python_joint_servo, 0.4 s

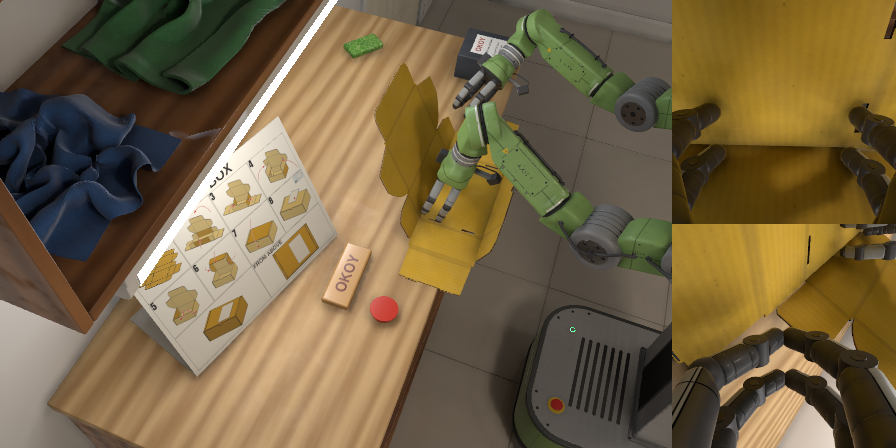R joints 25 9 39 55 95 -113 -55, 621 -217 909, 42 74 -53, 2 58 82, 0, tips 19 -6 147, 18 6 148, -18 7 147, -18 -6 147. L joints -18 17 32 69 47 -133 -25, 596 42 881, 21 -3 -98, 3 100 -2, 96, tips 18 56 147, 18 -56 147, -18 -56 147, -18 56 147. Torso joints 678. Base. Camera 472 967 1999, 22 -55 -81, -92 -38 0
right.servo_j([0.437, 0.157, 0.676, 0.955, 1.659, -1.977, -0.965])
right.gripper.move(0.000)
right.move_thumb(0.019, -0.006, 0.147)
right.move_index(0.018, 0.006, 0.148)
right.move_middle(-0.018, 0.007, 0.147)
right.move_ring(-0.018, -0.006, 0.147)
left.servo_j([-0.309, 0.291, 0.558, 1.197, 0.818, -2.325, -0.441])
left.gripper.move(0.096)
left.move_thumb(0.018, 0.056, 0.147)
left.move_index(0.018, -0.056, 0.147)
left.move_middle(-0.018, -0.056, 0.147)
left.move_ring(-0.018, 0.056, 0.147)
torso.move(0.678)
base.move(0.000, 0.000, 0.000)

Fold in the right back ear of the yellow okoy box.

right.servo_j([0.414, 0.269, 0.566, 0.866, 1.633, -1.854, -1.087])
right.move_thumb(0.019, -0.001, 0.145)
right.move_index(0.018, -0.001, 0.145)
right.move_middle(-0.018, 0.002, 0.145)
right.move_ring(-0.018, -0.001, 0.145)
left.servo_j([-0.316, 0.295, 0.531, 1.193, 0.777, -2.292, -0.456])
left.move_thumb(0.018, 0.056, 0.146)
left.move_middle(-0.018, -0.055, 0.147)
left.move_ring(-0.018, 0.055, 0.146)
